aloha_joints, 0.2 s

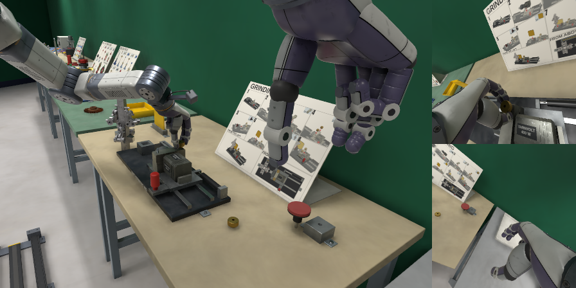R joints -17 116 18 120 90 -45 36, 501 -329 366, 0 0 -100, 98 17 0, 71, tips 15 4 124, 23 90 126, 6 90 125, -10 41 66, -22 39 59. L joints 30 45 -45 114 15 -102 90, 511 291 120, 1 -1 -100, -67 -74 0, 24, tips 14 -27 125, 24 -65 125, 6 -66 125, -10 -40 66, -22 -39 60. Torso joints 781. Base. Camera 328 -535 466, 32 87 -38, 94 -33 4
[0.530, 0.785, -0.794, 1.985, 0.270, -1.775, 1.571, 0.25, 0.014, -0.027, 0.125, 0.024, -0.065, 0.125, 0.006, -0.066, 0.125, -0.010, -0.040, 0.066, -0.022, -0.039, 0.060, -0.295, 2.031, 0.313, 2.091, 1.575, -0.785, 0.634, 0.74, 0.015, 0.004, 0.124, 0.023, 0.090, 0.126, 0.006, 0.090, 0.125, -0.010, 0.041, 0.066, -0.022, 0.039, 0.059, 0.781, 0.000, 0.000, 0.000]

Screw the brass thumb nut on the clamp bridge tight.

[0.521, 0.831, -0.797, 2.006, 0.304, -1.683, 1.478, 0.08, 0.016, -0.042, 0.121, 0.023, -0.061, 0.123, 0.006, -0.062, 0.123, -0.010, -0.041, 0.064, -0.021, -0.039, 0.058, -0.293, 2.032, 0.313, 2.094, 1.574, -0.786, 0.638, 0.74, 0.015, 0.004, 0.124, 0.023, 0.089, 0.126, 0.006, 0.089, 0.125, -0.010, 0.041, 0.065, -0.021, 0.039, 0.059, 0.781, 0.000, 0.000, 0.000]
